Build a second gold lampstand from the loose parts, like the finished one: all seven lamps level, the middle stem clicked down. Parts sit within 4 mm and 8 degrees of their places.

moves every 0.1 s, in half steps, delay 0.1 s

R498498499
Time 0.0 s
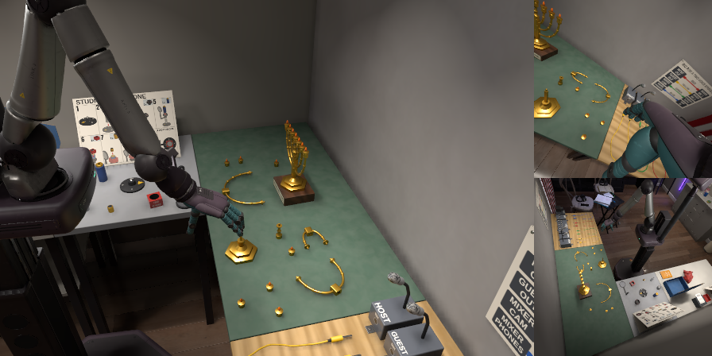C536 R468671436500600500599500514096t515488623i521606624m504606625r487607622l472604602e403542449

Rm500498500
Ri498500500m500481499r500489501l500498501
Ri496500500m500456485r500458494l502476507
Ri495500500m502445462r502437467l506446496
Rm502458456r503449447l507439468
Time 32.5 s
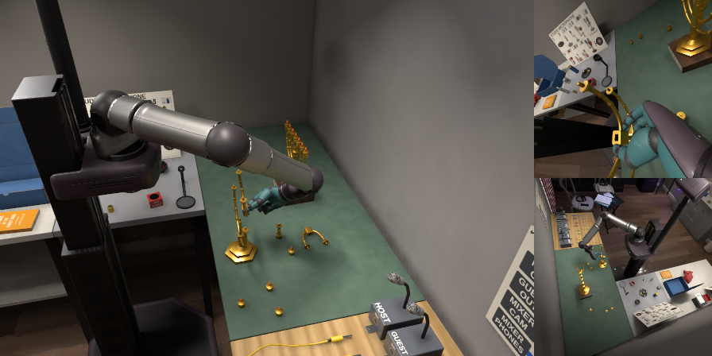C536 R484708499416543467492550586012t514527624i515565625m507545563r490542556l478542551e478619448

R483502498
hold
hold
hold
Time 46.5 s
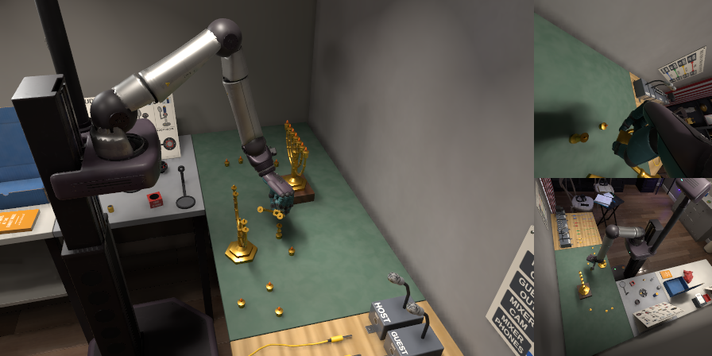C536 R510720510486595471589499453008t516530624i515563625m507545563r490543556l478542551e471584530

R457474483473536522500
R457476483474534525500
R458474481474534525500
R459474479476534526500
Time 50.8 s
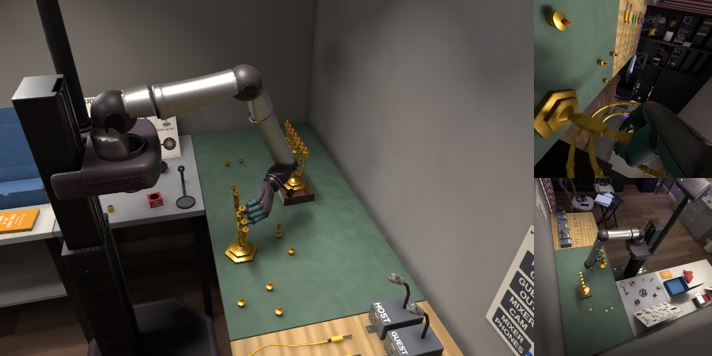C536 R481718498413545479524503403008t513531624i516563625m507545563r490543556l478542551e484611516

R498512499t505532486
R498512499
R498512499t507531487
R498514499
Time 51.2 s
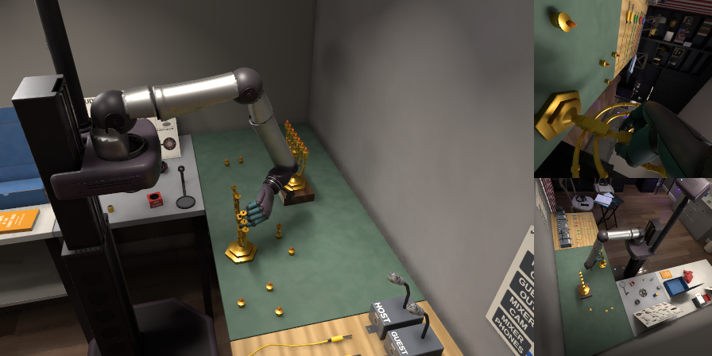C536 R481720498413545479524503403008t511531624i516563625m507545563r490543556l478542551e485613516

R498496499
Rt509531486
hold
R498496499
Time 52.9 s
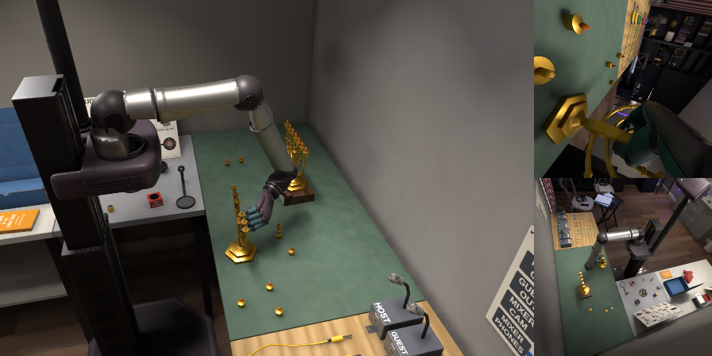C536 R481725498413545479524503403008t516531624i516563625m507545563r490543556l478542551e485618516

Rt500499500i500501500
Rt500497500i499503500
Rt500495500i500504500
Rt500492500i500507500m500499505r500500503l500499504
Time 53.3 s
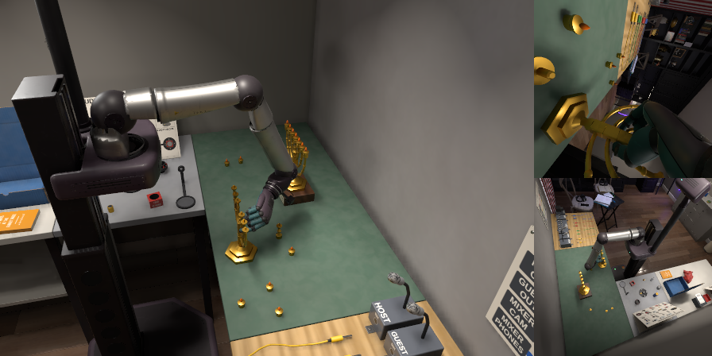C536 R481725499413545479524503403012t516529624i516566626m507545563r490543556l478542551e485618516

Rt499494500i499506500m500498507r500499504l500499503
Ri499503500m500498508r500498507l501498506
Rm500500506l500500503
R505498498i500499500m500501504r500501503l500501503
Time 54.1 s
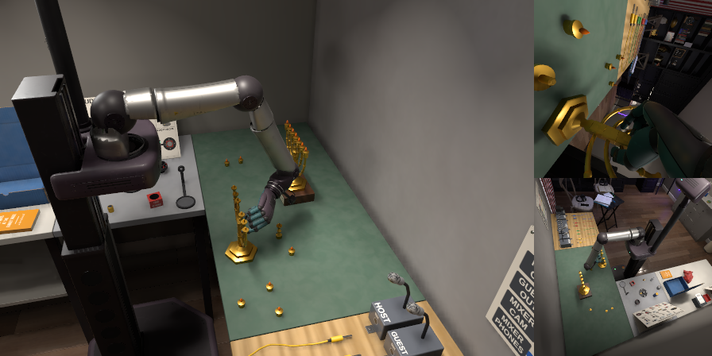C536 R483724499413545479524503403021t515522625i515572626m507544573r490541565l478540558e485619516

R545456517506492485500t500502500i500498500r500499501l501499501e495454511
R542432519507490477500t500506499i501494499m500500499r500499500e488416514
R535414520509486469500t499500500i500499500m499500500r500500501e478384516
R530398520510482463500t499500500
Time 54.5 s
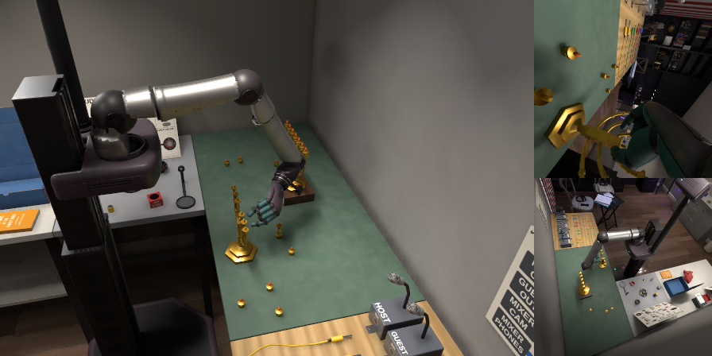C536 R491719502417552477528503404017t515524624i515569625m507543574r490540566l479539559e484612517

R526392520514480460500m500500501
R528400524517480459500
R531416527517480459500
R535452529518480460500
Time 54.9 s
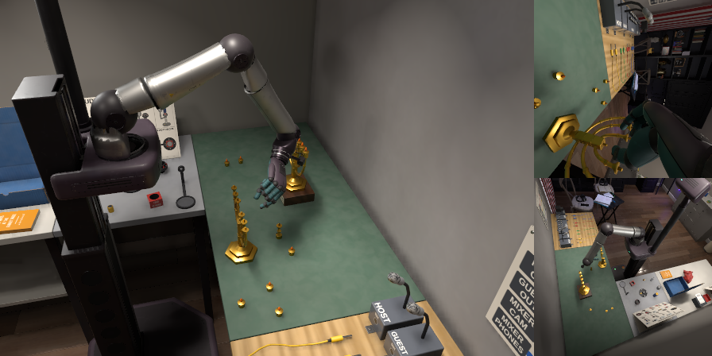C536 R497702506434570474539502408018t515524624i515570626m506543574r490540566l479539559e478588518

R535488529518480460500
R534532526521480459500e481480519
R532564525523480460500e492506529
R527588521523480460500e500526536
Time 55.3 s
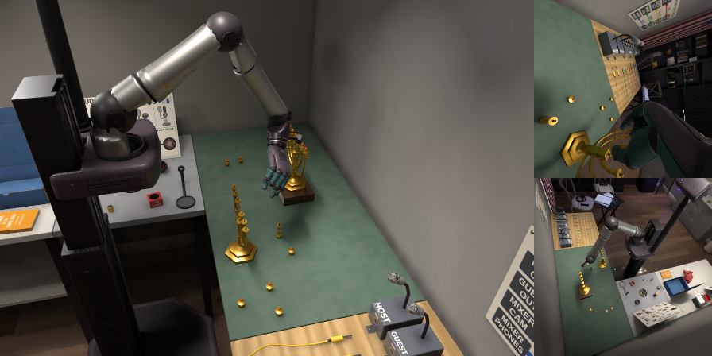C536 R504699511456586476550502413018t515524624i515570626m506543574r490540566l479539559e472577519

R524598519524480463500e502540544
R520600515526480462500
R516598513526480462500
R510588507526482466500
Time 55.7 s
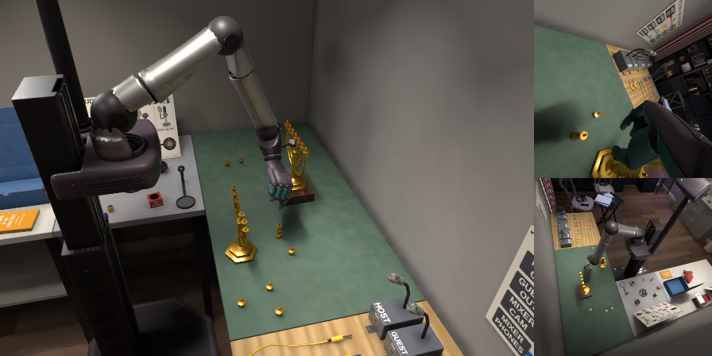C536 R509715515478596485560501420018t515524624i515570626m506543574r490540566l479539559e472583526

R504574505524484472500
R500554500518488478500
R498538499513492484500e475538561
R497520496
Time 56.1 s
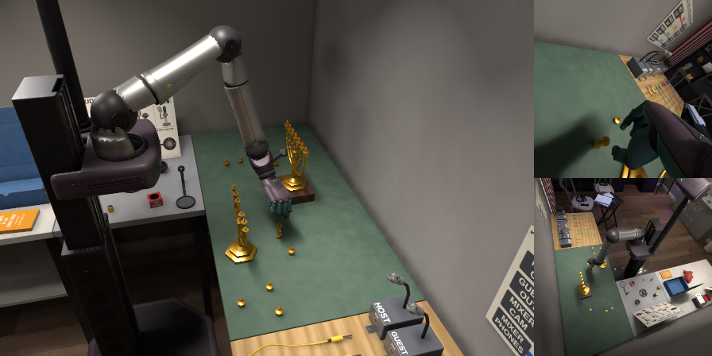C536 R511729517496600497568500426018t515524624i515570626m506543574r490540566l479539559e470592537

hold
hold
hold
hold
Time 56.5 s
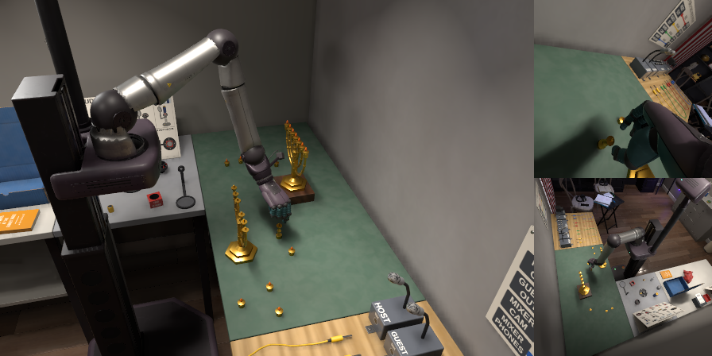C536 R511731517500600500569500427018t515524624i515570626m506543574r490540566l479539559e467595542

R498514499
R498530499
R498552499
R501560498503500499500
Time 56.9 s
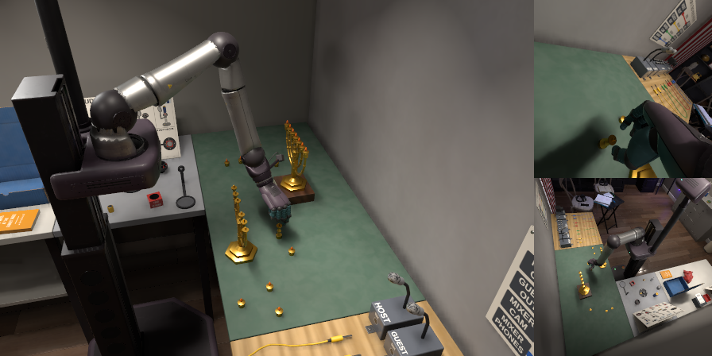C536 R511734517500600500569500427018t515524624i515570626m506543574r490540566l479539559e468597542

R499556497
R499540497
hold
R498508499
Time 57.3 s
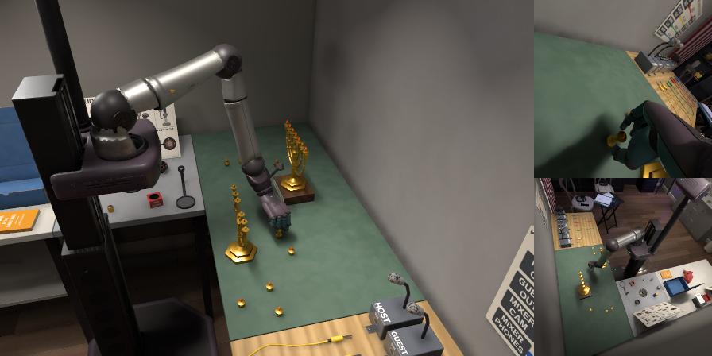C536 R512743517500600501569500427018t515524624i515570626m506543574r490540566l479539559e469606543

hold
Rt501505500i500494500
hold
Rt500505500i500494500
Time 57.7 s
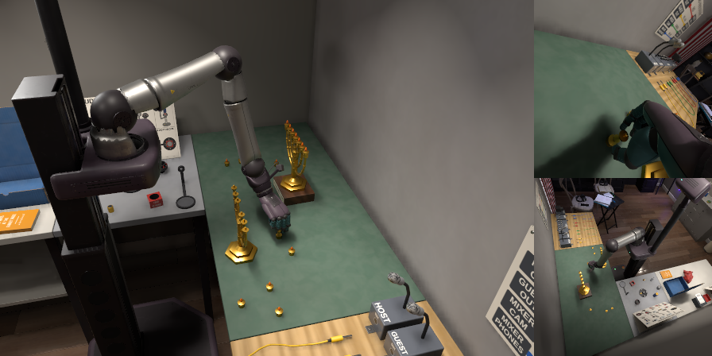C536 R511744517500600501569500427014t515526624i515567626m506543574r490540566l479539559e470607543

Rt500504500i500494500
Rt499504500i500494500
Rt500504500i501494500
Rt500504500i501494500
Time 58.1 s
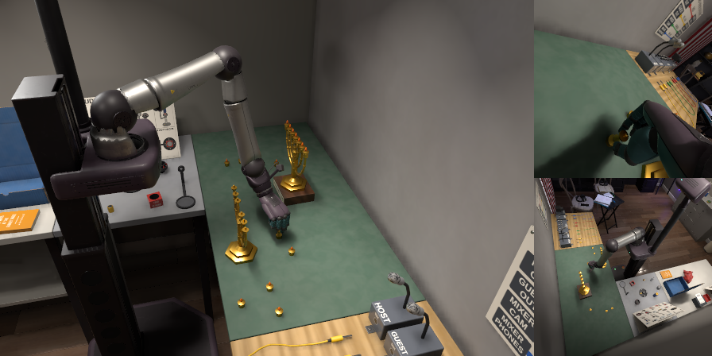C536 R511744517500600501569500427005t515531624i515560626m506543574r490540566l479539559e470607544

Rt500504500i501494500
Rt500504500i501493500
Rt500501500i500496499
Rt501508497i501490496m500500499r500500499
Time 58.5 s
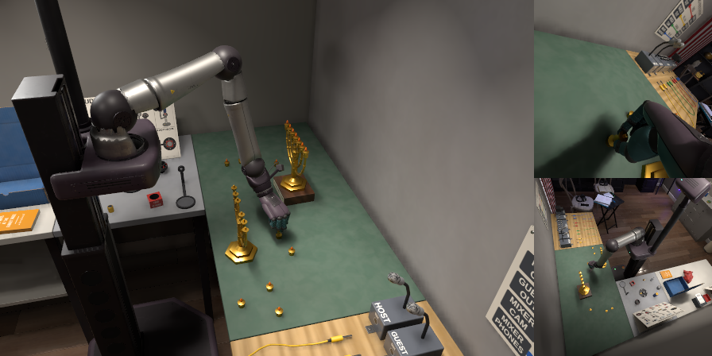C536 R512744517500600501569500427002t515533625i516557627m506543574r490540566l479539559e470607543

Rt502516494i502485493m500500497r500500497l500500498
Rt503523492i503485493l501500497
R499492497m500500497r500500497
R499484497t502518494m500500497r500500497l501501497
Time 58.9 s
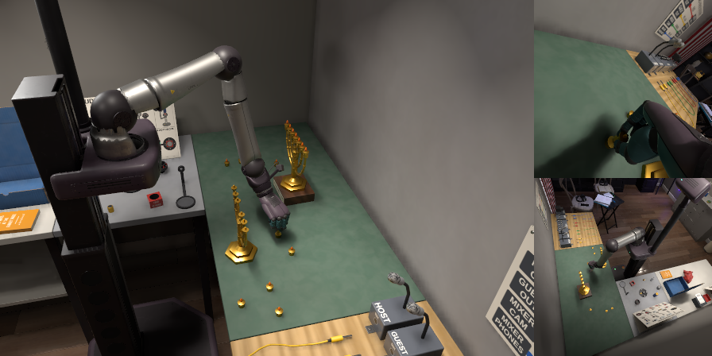C536 R511744517500600501569500427000t515535624i517554625m506543572r490540564l479539557e470607543

R499472497i503484493m500500497
R499464497i502483493m500500497r500500497l500500498
R499460497m500500497r500500497l500500498e492464498
R499460497
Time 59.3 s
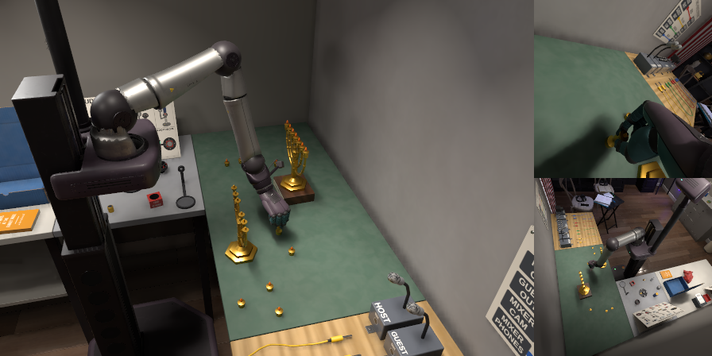C536 R512739517500600501569500427000t514536624i516554625m507543568r490540560l479539554e469603543

R498470499t503516495m500500497r500501497l500501498
hold
hold
R499498497i503484493m500501498r500501499l500501499
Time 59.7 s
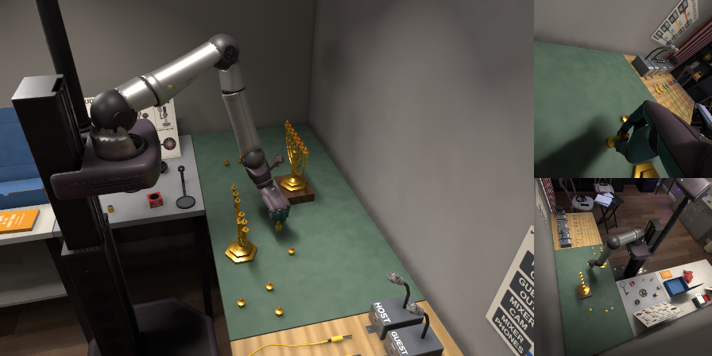C536 R512735517500600501569500427000t514535624i516554626m507544565r490541557l478540552e468599543

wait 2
R497490496500498500500r500501499
R496478498
R493456496498492499500
R487436491498486499500
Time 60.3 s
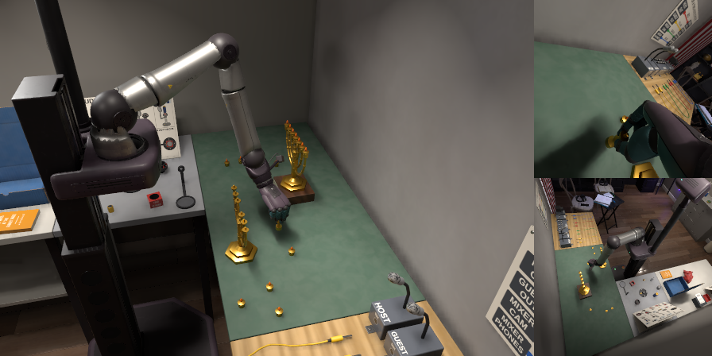C536 R512734517500600501569500428000t514536624i516554625m507545563r490542556l478541551e468597543

R480412487498478499500
R469396482498472499500
R454392472498468499500
R439398462496466498500
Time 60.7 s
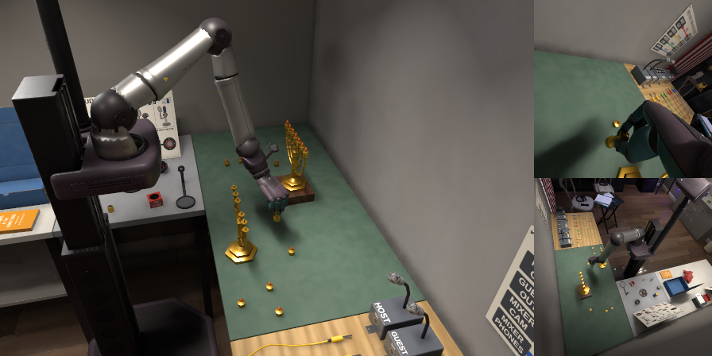C536 R509721516501600499577499436000t515536624i516554625m507545563r490542556l478541551e462585543

R422412451496464498500
R410426447498462499500
R403444443498460499500
R403460443499460497500t504516494l500501500
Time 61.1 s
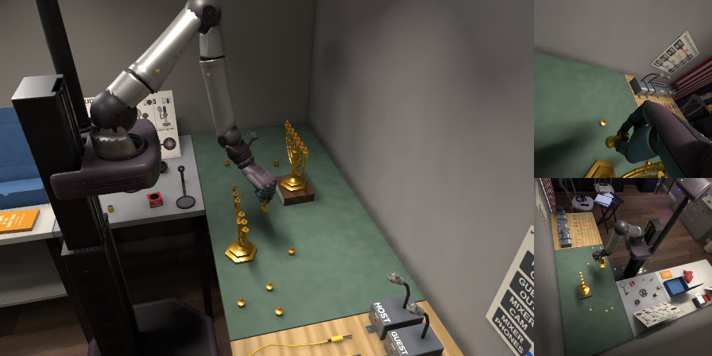C536 R497705508502600497588497453000t515536624i516554625m507545563r490542556l478541551e457568533

R415480452499464497500
R431494464501468498500
R454508476500476500500
R473514486500484500500
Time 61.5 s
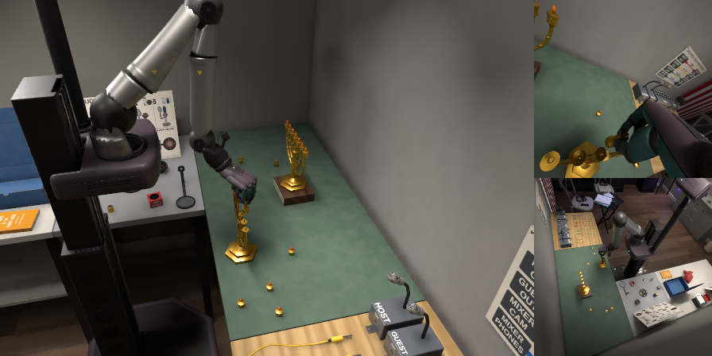C536 R483700499504600497596495473000t516536624i516554625m507545563r490543556l478542551e461564521

R488512494
hold
R496502498500498500500
hold
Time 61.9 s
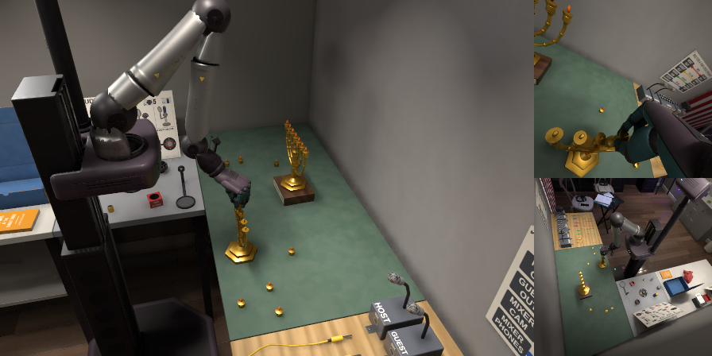C536 R480702498504600497598495480000t516536624i516554625m507545563r490543556l478542551e465568519

hold
hold
R497500496
R497502496
R496504495
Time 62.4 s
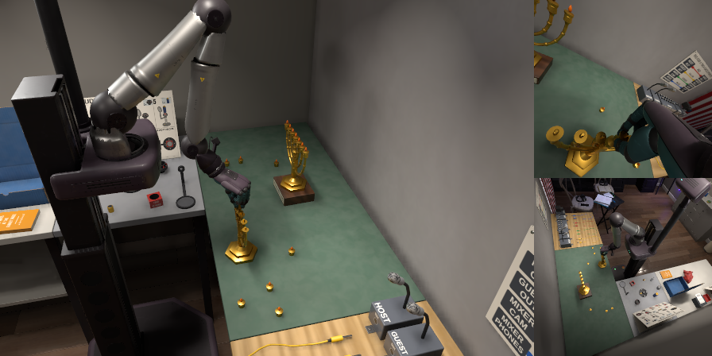C536 R480703498504600497598495480000t516536624i516554625m507545563r490543556l478542551e465568519

R496508498
R498512499
R498512499
R499512497
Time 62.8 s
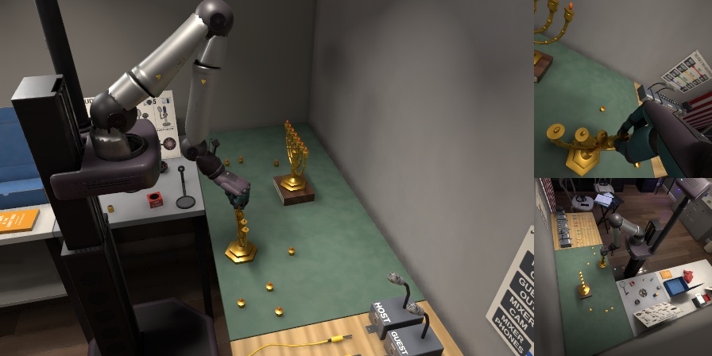C536 R479704498504600497598495480000t516536624i516554625m507545563r490543556l478542551e466570519

R497512496
R499514497
R498514499
R498512499
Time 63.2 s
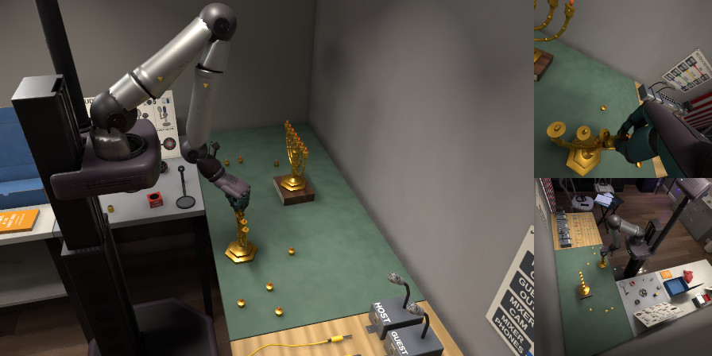C536 R479707498504600497598495480000t516536624i516554625m507545563r490543556l478542551e468573519

hold
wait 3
R499502497
R499506497
R499508497t502516494
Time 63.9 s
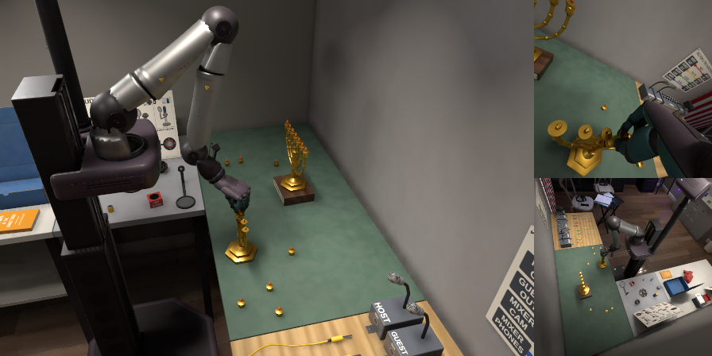C536 R479708498504600497598495480000t516536624i516554625m507545563r490543556l478542551e469575520

R496510498
R496512498
R496516498
R498518499
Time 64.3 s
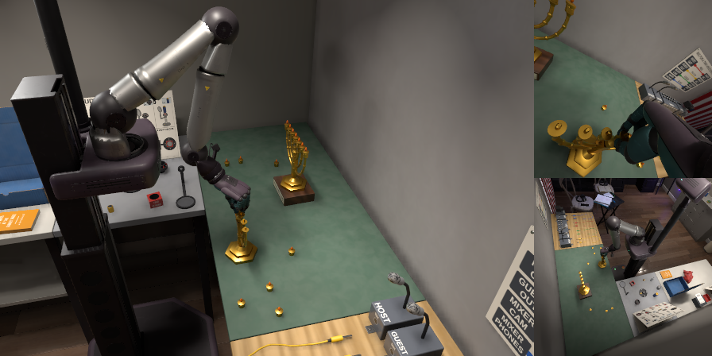C536 R479708498505600497598495480000t515536623i516554625m507545563r490543556l478542551e470575520

R496518498
R499498497500500500500t502515495i503483493
hold
R499500497
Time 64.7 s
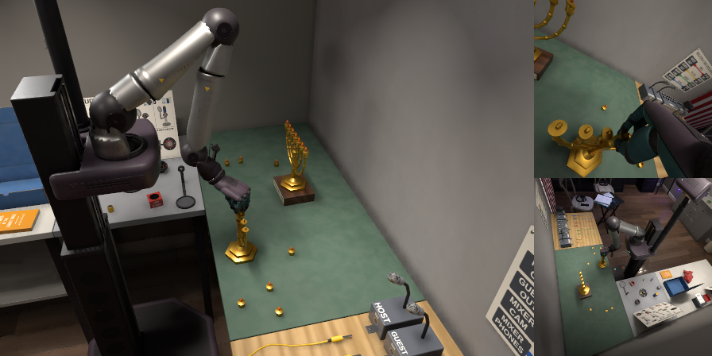C536 R479708498505600497598495480000t515536623i516554625m507545563r490543556l478542551e470575520

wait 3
R496498498
R496494498
hold
hold
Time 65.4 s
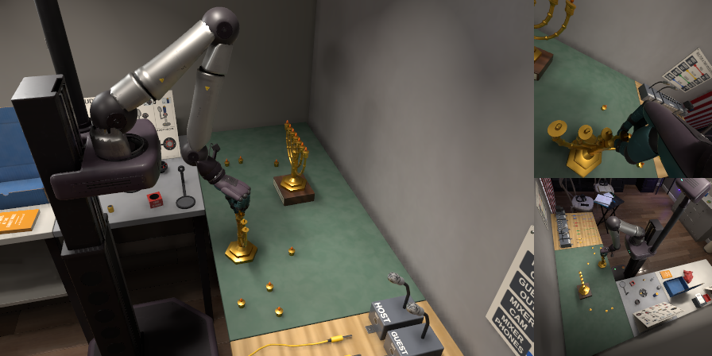C536 R480708498505600497598495480000t515535624i516554625m507545563r490543556l478542551e470575520

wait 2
Rt501512496i502487495
Rt500504499i500496499
Rt500499500i500501500
R497498496t500497500i500503500
Rt500495500i500504500
Rt500487500i499515499m500500502r500500503l501498502
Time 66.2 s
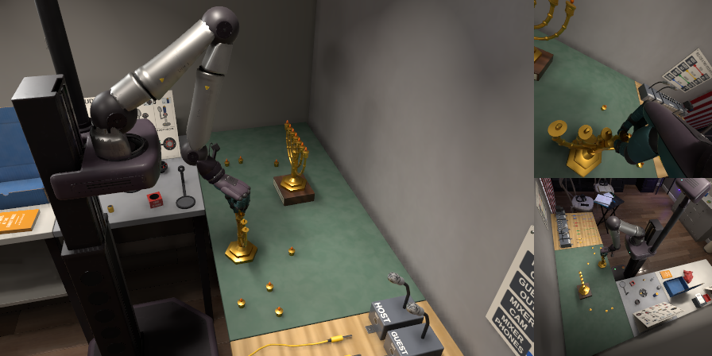C536 R479708498505600497598495480002t515534624i516557626m507545563r490543556l478542551e470575520

Rt500491500m500499507r500499504l500499503
Ri499509500m500499505r500498507l500499504
Rm500500506r500499504l500499503
Rm500500505r500500504l501497504
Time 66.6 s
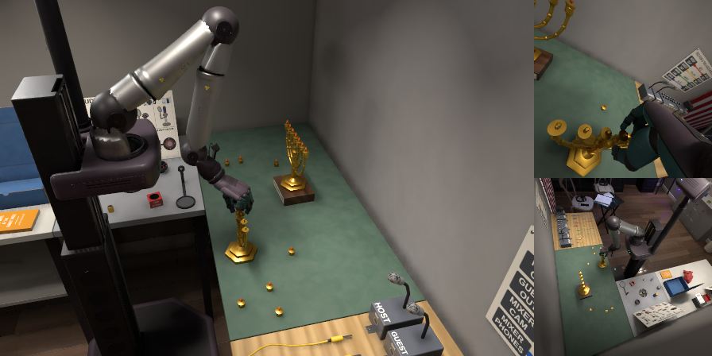C536 R479708498505600497598495480018t515524624i515570625m507544568r490541560l478541554e470575520

R498496499t500500501r500500502l501498503
R498486499r500500502l501500503
R498470499m500500501r500500502l500500501
R498450499r500499502l500500501
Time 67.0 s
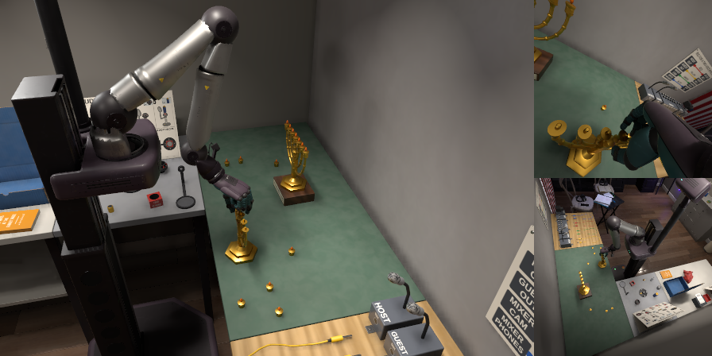C536 R479707498505600497598495480019t515523624i515570626m507543573r490541564l479538558e469574520

R499436497l500500501
R499436497
R498448499
R498468499
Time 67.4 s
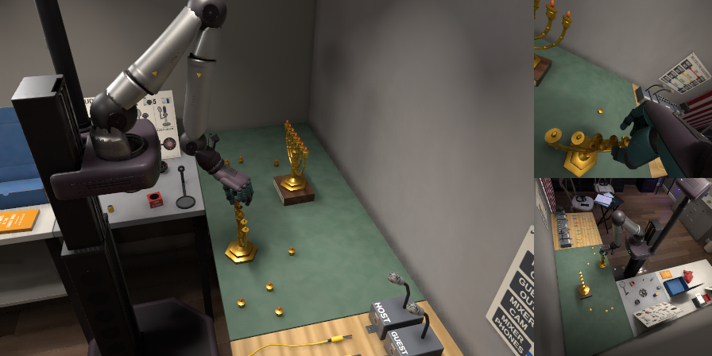C536 R479698498505600497598495480018t515524625i515570626m507543574r490540566l479539559e461563517

R498484499
hold
hold
hold
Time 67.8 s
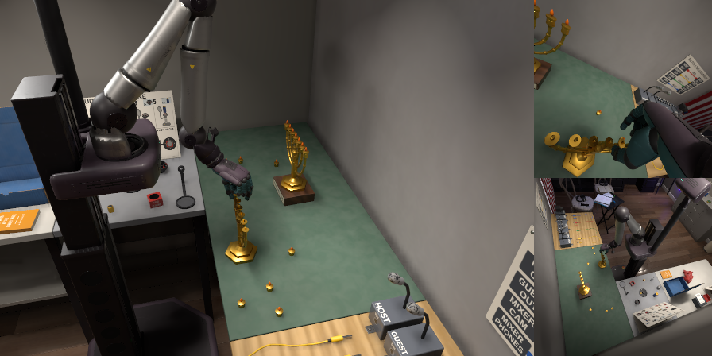C536 R479694498505600497598495480018t515524625i515570626m507543574r490540566l479539559e457558516

Rt500499500i500501500m499500501
Rt500492501i501510501m499501510
Rt500479501i501522501m498514535
Rt500470499i505529499m498537547
Rt500472498i507524498m499558539
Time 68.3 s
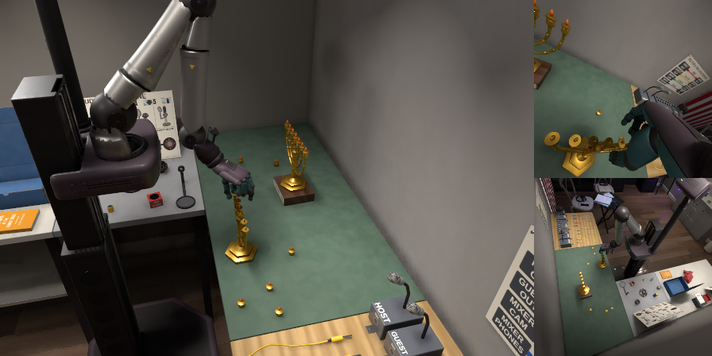C536 R479694498505600497598495480042t515510626i516586627m505548598r490540566l479539559e456558516

Rt500483497m502549517
Ri504506498m502528502
Rm502511499
Ri501501500
